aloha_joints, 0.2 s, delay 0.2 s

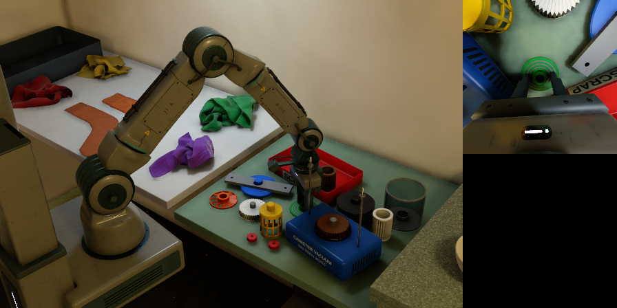R joints 15 41 -8 103 9 36 -2, 538 -191 797, 0 0 -100, 44 90 0, 43. Torso joints 470. Base. Camera -426 -1059 1792, 54 65 -54, 75 -66 -5
[0.256, 0.718, -0.148, 1.803, 0.155, 0.632, -0.033, 0.39, 0.470, 0.000, 0.000, 0.000]

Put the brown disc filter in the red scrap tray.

[0.253, 0.700, -0.151, 1.802, 0.152, 0.650, -0.029, 0.39, 0.470, 0.000, 0.000, 0.000]
